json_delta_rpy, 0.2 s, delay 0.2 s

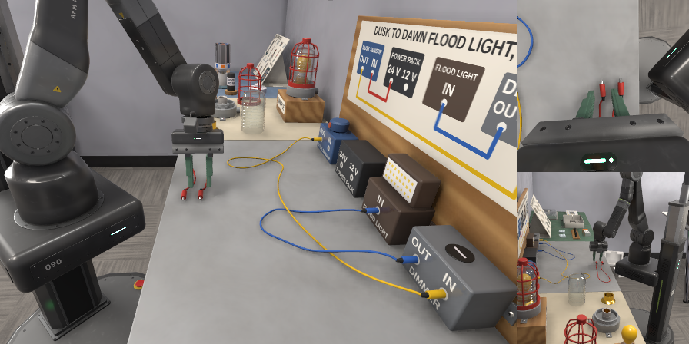R 242 234 818, 15 -15 -98, -71 -71 0, 30. Base. Camera 705 -166 1178, -52 71 -48, 79 62 5

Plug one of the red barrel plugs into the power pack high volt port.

{"arm": {"position": {"x": -0.4, "y": -0.1, "z": -6.6}}}
